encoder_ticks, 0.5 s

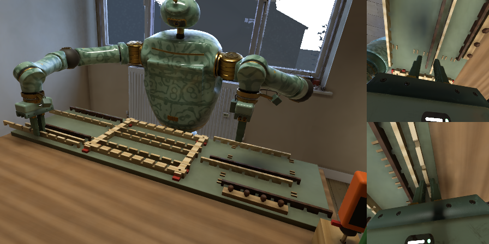R joints 99 45 -87 71 -127 105 -96, 631 -340 812, 0 0 -100, 100 -1 0, 14. L joints 87 69 -58 112 139 -135 1, 479 365 905, 0 0 -100, 100 0 0, 30. Torso joints 187. Base. Camera 1196 416 1231, -87 -30 -39, -36 93 8
3180,2556,1056,2852,606,3241,950,14,3037,2833,1393,3321,3633,516,2060,30,187,0,0,2048

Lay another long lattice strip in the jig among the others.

3186,2557,1054,2854,607,3248,948,0,3037,2834,1393,3322,3633,516,2060,30,187,0,0,2048
